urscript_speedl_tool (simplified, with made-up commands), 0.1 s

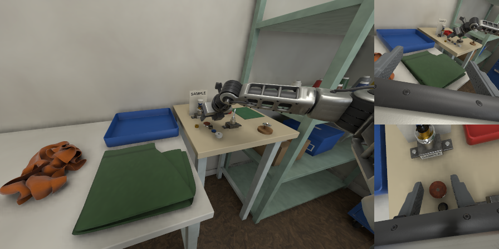R 98 261 530, -20 74 64, 96 0 29, 48. L -330 117 50, 48 7 88, 88 -2 -48, 110. Base. Camera 299, 0 49 87, 100 0 0

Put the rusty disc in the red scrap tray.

right: speedl(in_tool([-0.035, -0.008, 0.042, 0.00, 0.00, 0.00]), a=5)
right: rq_move(143)
left: speedl(in_tool([0.000, 0.000, 0.000, 0.00, 0.00, 0.00]), a=5)
left: rq_move(0)
set_base([0.000, 0.000, 0.00])
